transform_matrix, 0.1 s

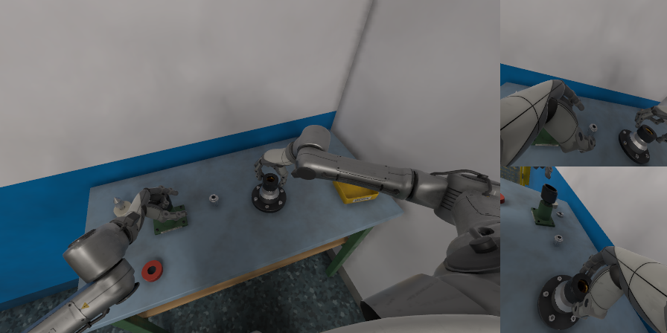R 576 -264 111, -2 0 -100, 78 63 -2, 58, tips 13 14 134, 26 88 136, 7 88 136, -11 44 71. L 530 39 192, 15 -79 -59, -98 -18 -1, 37, tips 13 -14 134, 16 -88 135, 7 -47 80, -11 -43 71. Base. Head -20 48. Camera 129 -28 739, 63 -23 -75, -34 -94 0
right matrix: -0.627 0.779 -0.020 0.576 0.779 0.627 -0.002 -0.264 0.011 -0.016 -1.000 0.111; gripper: 0.058; thumb: 0.013 0.014 0.134; index: 0.026 0.088 0.136; middle: 0.007 0.088 0.136; ring: -0.011 0.044 0.071
left matrix: 0.104 -0.983 0.151 0.530 -0.583 -0.183 -0.792 0.039 0.806 -0.006 -0.592 0.192; gripper: 0.037; thumb: 0.013 -0.014 0.134; index: 0.016 -0.088 0.135; middle: 0.007 -0.047 0.080; ring: -0.011 -0.043 0.071
base: 0.000 0.000 0.000
head: -0.345 0.839

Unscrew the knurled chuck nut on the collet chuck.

right matrix: -0.175 0.984 -0.005 0.576 0.984 0.175 0.000 -0.263 0.001 -0.005 -1.000 0.110; gripper: 0.057; thumb: 0.013 0.015 0.134; index: 0.026 0.087 0.136; middle: 0.007 0.087 0.136
left matrix: 0.104 -0.983 0.152 0.530 -0.582 -0.184 -0.792 0.040 0.806 -0.006 -0.591 0.191; thumb: 0.012 -0.013 0.134; index: 0.016 -0.087 0.135; middle: 0.007 -0.047 0.081; ring: -0.010 -0.043 0.071
